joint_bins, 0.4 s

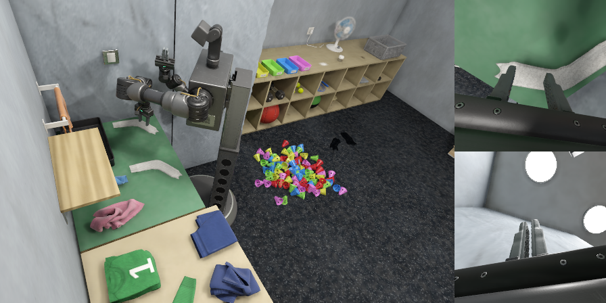R joints 5 9 -4 132 -12 49 -97, 343 -196 1291, -11 29 95, -99 -10 -8, 6. L joints 86 -11 -115 86 -65 -7 -105, 445 -61 852, 7 -3 -100, 92 -39 8, 46. Torso joints 785. Base. Camera -79 1329 2058, -2 -72 -69, -98 -12 15

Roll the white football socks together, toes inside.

128 128 128 128 128 128 128 19 109 107 122 110 127 129 131 107 128 128 128 128
